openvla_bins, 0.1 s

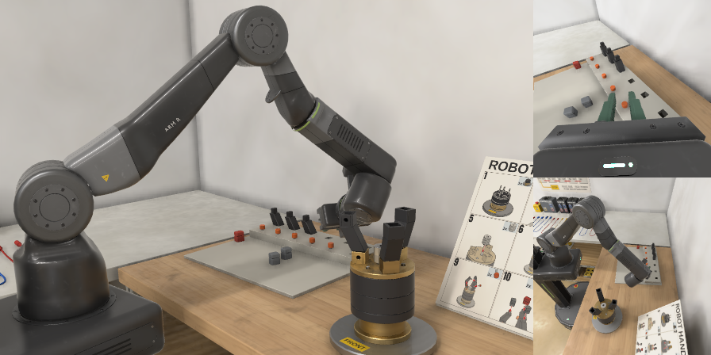R 150 110 1360, -20 31 93, 97 -7 23, 23. Base. Camera 466, -4 -98 -19

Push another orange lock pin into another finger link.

128 132 130 129 128 129 53 128 128 128
